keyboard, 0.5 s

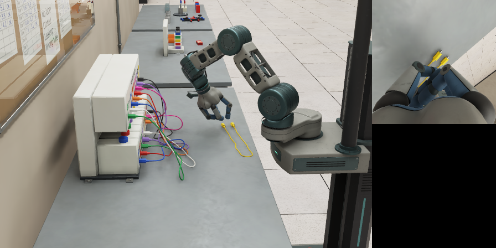R 142 741 1927, 46 87 19, 88 -48 7, 4, tips 0 5 148, -23 0 93, 0 28 157, 16 0 122. Base. Camera 789, 0 37 93, 100 1 0

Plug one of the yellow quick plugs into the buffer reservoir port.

> f14 s1 x1 ring -1 0 2
